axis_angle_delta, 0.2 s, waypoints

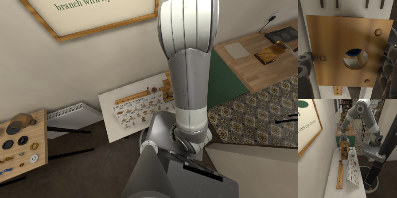R 507 85 324, 0 0 -100, -80 -60 0, 147, tips 0 -86 177, 30 85 179, 0 85 179, -30 85 179. Base. Head 17 69. Camera -6 173 995, 35 10 -93, 29 -96 0

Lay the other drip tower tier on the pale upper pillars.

position: 0.0 0.0 -0.5; gripper: 13.3; thumb: 0.0 1.9 0.5; index: 0.0 -0.8 0.2; middle: 0.0 -1.1 0.3; ring: 0.0 -1.2 0.3
base: 0.0 0.0 0.0
head: -0.1 0.0
